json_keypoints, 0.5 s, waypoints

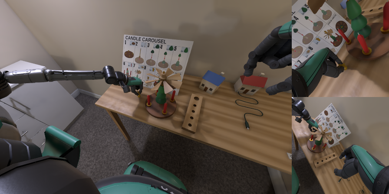R 372 -119 333, 0 -1 -100, 87 50 0, 25, tips 15 19 125, 15 74 126, 7 44 74, -10 40 66, -22 39 60. L 484 251 34, 5 -3 -100, -86 50 -6, 0, tips 14 -38 123, 17 -52 125, 6 -44 70, -10 -40 62, -21 -39 56. Base. Head 23 42. Camera 138 32 474, 58 29 -76, 38 -92 -6
{"right": {"points": [371.0, -117.8, 452.8, 352.1, -130.0, 332.8, 390.9, -107.5, 332.8], "thumb": [15.0, 19.1, 124.6], "index": [15.2, 74.2, 125.5], "middle": [6.6, 43.8, 73.6], "ring": [-10.0, 40.0, 66.0], "little": [-21.7, 38.6, 60.0]}, "left": {"points": [477.9, 255.2, 154.2, 475.8, 256.1, 33.8, 493.1, 246.1, 35.1], "thumb": [14.2, -38.3, 123.4], "index": [16.6, -52.4, 124.9], "middle": [6.1, -43.9, 69.8], "ring": [-9.7, -40.2, 61.6], "little": [-20.7, -39.2, 55.7]}, "base": [0.0, 0.0, 0.000], "head": [0.399, 0.737]}

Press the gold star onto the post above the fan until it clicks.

{"right": {"points": [370.8, -117.9, 452.9, 351.9, -130.0, 332.9, 390.8, -107.5, 332.9], "thumb": [15.1, 19.1, 124.6], "middle": [6.6, 43.8, 73.7], "ring": [-10.0, 39.9, 66.0], "little": [-21.5, 38.6, 60.0]}, "left": {"points": [478.2, 255.3, 180.1, 476.1, 256.3, 59.7, 493.3, 246.3, 61.0], "thumb": [19.3, -66.7, 109.6], "index": [22.4, -25.3, 109.5], "middle": [6.1, -43.9, 65.1], "ring": [-9.7, -41.1, 57.1], "little": [-20.7, -39.6, 52.5]}, "base": [0.1, 0.1, 0.000]}
